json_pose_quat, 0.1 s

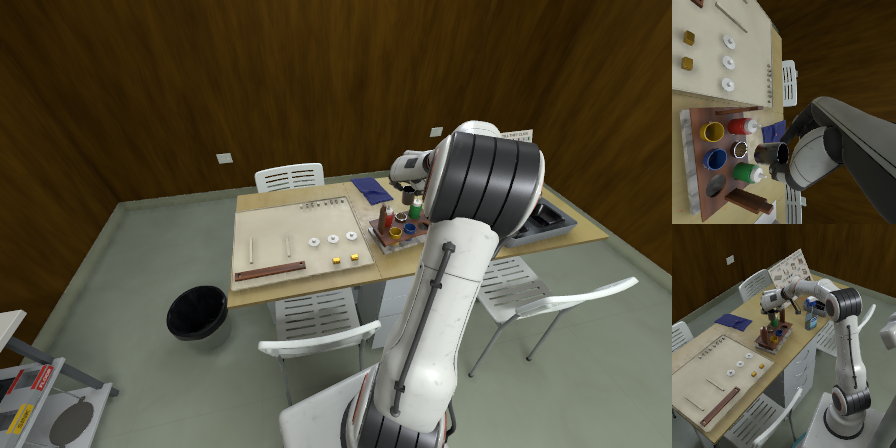R 610 -423 238, 28 -48 -83, 83 56 -4, 23, tips 22 35 176, 22 96 178, 10 64 89, -14 61 80, -31 59 73. Base. Head -24 43. Camera 17 121 794, 66 -29 -69, -40 -91 0
{"arm": {"position": [0.610, -0.423, 0.238], "rotation": [0.245, 0.443, 0.848, -0.154], "gripper": 0.023, "thumb": [0.022, 0.035, 0.176], "index": [0.022, 0.096, 0.178], "middle": [0.010, 0.064, 0.089], "ring": [-0.014, 0.061, 0.080], "little": [-0.031, 0.059, 0.073]}, "base": [0.000, 0.000, 0.000], "head": [-0.417, 0.759]}

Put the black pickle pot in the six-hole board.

{"arm": {"position": [0.586, -0.460, 0.207], "rotation": [0.246, 0.441, 0.845, -0.176], "gripper": 0.008, "thumb": [0.023, 0.054, 0.172], "index": [0.024, 0.078, 0.174], "middle": [0.010, 0.063, 0.089], "little": [-0.030, 0.059, 0.073]}, "head": [-0.418, 0.759]}
